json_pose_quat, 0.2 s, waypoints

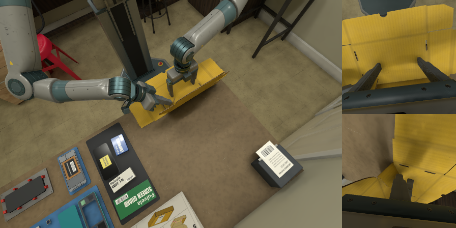R 540 -59 38, 20 58 -79, -98 6 -21, 0. L 502 45 15, 0 0 -100, 1 100 0, 117. Base. Camera 834 -189 718, -33 15 -93, 54 84 -6
{"right": {"position": [0.540, -0.059, 0.038], "rotation": [0.294, -0.671, 0.666, 0.141], "gripper": 0.000}, "left": {"position": [0.502, 0.045, 0.015], "rotation": [0.000, -0.003, -1.000, 0.000], "gripper": 0.117}, "base": [0.000, 0.000, 0.000]}

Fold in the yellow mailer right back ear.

{"right": {"position": [0.559, -0.040, 0.027], "rotation": [0.301, -0.672, 0.669, 0.098]}, "left": {"position": [0.501, 0.046, 0.005], "rotation": [0.000, -0.004, -1.000, -0.003], "gripper": 0.118}}
